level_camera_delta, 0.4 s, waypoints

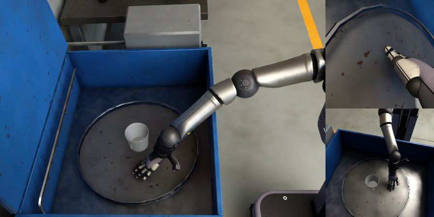R -94 1179 677, 25 97 2, -97 25 -7, 28, tips 46 87 63, 22 121 81, 2 134 79, -15 122 81. Camera 1186, -5 77 64, 100 7 0

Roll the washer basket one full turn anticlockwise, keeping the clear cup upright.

R535504501500503490486t500500500i500499501m503495507r500499500
